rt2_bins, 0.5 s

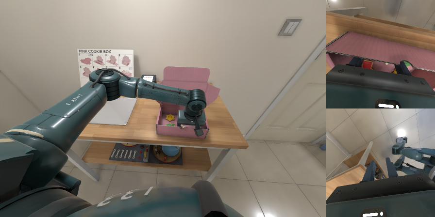R 314 -364 172, 1 9 -100, -100 1 -1, 30. L 479 24 19, 20 4 -98, -20 98 0, 74. Base. Head 19 40. Camera 110 27 444, 73 24 -64, 32 -95 0

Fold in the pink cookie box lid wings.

0 128 128 128 128 128 128 185 130 130 169 128 128 128 83 128 128 128 128 128
